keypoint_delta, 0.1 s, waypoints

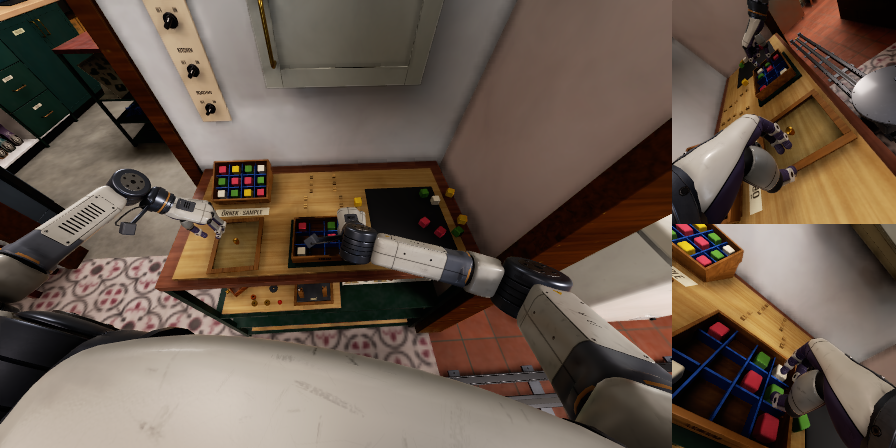R 24 579 389, -1 98 22, -5 -22 97, 17, tips 15 24 125, 15 70 126, 7 43 74, -10 41 66, -21 39 59. L -379 573 373, 0 100 0, -99 0 -12, 25, tips 14 -27 124, 24 -67 125, 7 -67 126, -10 -40 66, -21 -39 60. Base. Camera 643, 0 81 58, 100 0 0

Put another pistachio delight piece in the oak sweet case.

R501492494500500503500502494t500500500i500501500m500500499r500500500l501500500 L500499500496501499505501500t500500500i500499500m500500500r500500499l500500500 B500499500
